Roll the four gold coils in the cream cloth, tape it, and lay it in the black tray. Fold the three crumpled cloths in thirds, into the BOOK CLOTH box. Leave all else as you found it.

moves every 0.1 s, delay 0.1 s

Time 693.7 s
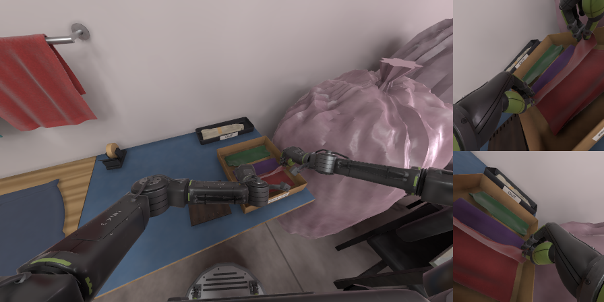C546 R575640360495597524466476591000t516541625i524551626m505547625r490543556l478541551e627563275 L527641340494597525508525404000t517456624i525446626m506450625r490457556l478458551e454595296 E497546

R504509486 L504508487e506511492
R504510487 L503509488e505515489
R502510488 L503508489499500500500e505513490
R502509489 L502507491
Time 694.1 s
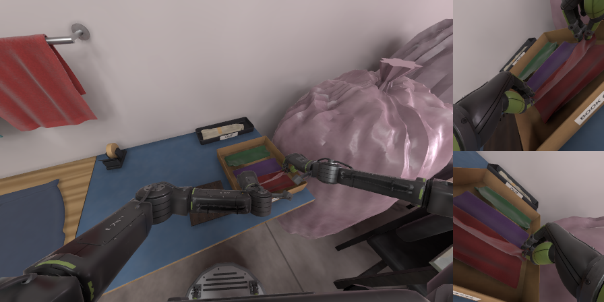C546 R577645355495597524466476591000t516541625i524551626m505547625r490543556l478541551e629566270 L529645335494597525508525404000t517456624i525446626m506450625r490457556l478458551e456600293 E497546

R502508490 L502506492
R501505494 L501504494
R501502496 L500502496
R500500498500501500500 L499501498
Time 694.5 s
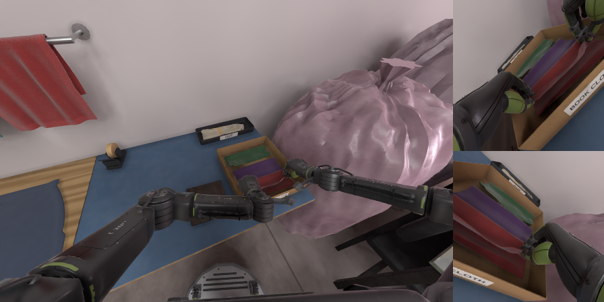C546 R578649351495597524466476591000t516541625i524551626m505547625r490543556l478541551e629568268 L530648332494597524508524403000t517456624i525446626m506450625r490457556l478458551e457603291 E497546

hold
hold
hold
R500499498
R500500496 L500500497
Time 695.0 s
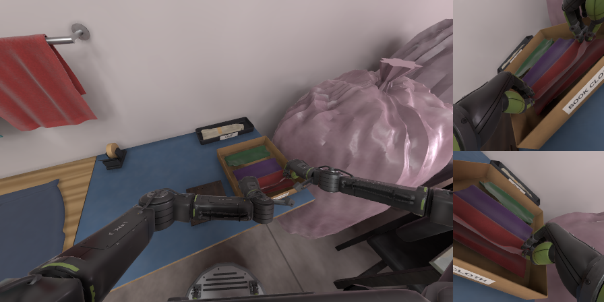C546 R579649351495597524467476591000t516541625i524551626m505547625r490543556l478541551e630568268 L530649331494597524508524403000t517456624i525446626m506450625r490457556l478458551e457603291 E497546

R501501495 L500501496
R501501494 L500501496501500500500
R501501494 L500501497e502505495
R501501494501501500500 L500501496e502507493
